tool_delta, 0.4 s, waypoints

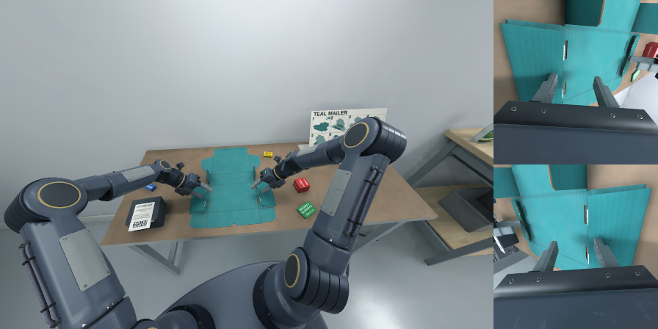R 56 650 456, -63 77 -6, 77 64 8, 60. L -194 650 432, 64 77 6, 76 -64 8, 60. Base. Head -20 46. Camera 699, 0 73 69, 100 0 0

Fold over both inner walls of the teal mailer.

R482471447474500500510 L481530447527500500510 B500499500
